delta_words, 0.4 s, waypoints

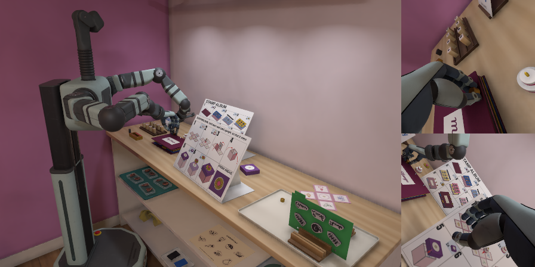R -145 453 1351, 21 94 27, 58 -34 74, 25, tips 13 21 104, 18 58 105, 3 58 105, -10 58 102. L -164 640 1782, 0 100 0, 80 0 -60, 9, tips 13 -31 105, 18 -53 107, 3 -53 107, -8 -34 56. Base. Camera 690, 0 34 94, 100 0 0

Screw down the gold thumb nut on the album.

R right 0 tipaway 0 open 1t500501500i500501500m500500500r500499500 L left 2 near 1 cw 29 close 9t498484494i499506498m500507498r500500500 B500500500
